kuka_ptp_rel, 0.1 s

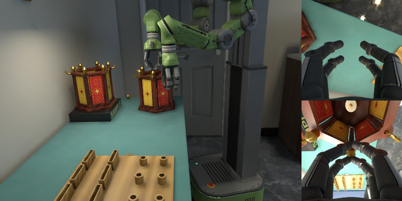R joints -35 9 44 69 122 152 -9, 470 102 238, 5 14 -99, -96 29 -1, 0, tips 18 -5 147, 18 7 147, -18 4 146, -18 -9 146. L joints 19 -26 77 60 123 144 15, 439 322 192, 0 0 -100, -2 100 0, 32, tips 18 24 146, 18 -24 146, -18 -25 147, -18 24 147. Torso joints 821. Base. Camera 681 1294 455, -14 -94 -31, -98 17 -6

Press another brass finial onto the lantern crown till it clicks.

R: PTP_REL {A1 0.00, A2 -0.10, A3 0.25, A4 -0.05, A5 -0.20, A6 0.22, A7 -0.20}
R: GRIP(0.5)
R: SET_thumb({thumb_x 0.0, thumb_y -7.6, thumb_z 0.9})
R: SET_index({index_x 0.0, index_y 8.0, index_z 1.3})
R: SET_middle({middle_x 0.0, middle_y 8.0, middle_z 0.9})
R: SET_ring({ring_x 0.0, ring_y -6.8, ring_z 1.0})
L: PTP_REL {A1 0.02, A2 -0.11, A3 0.03, A4 0.10, A5 0.02, A6 -0.01, A7 -0.01}
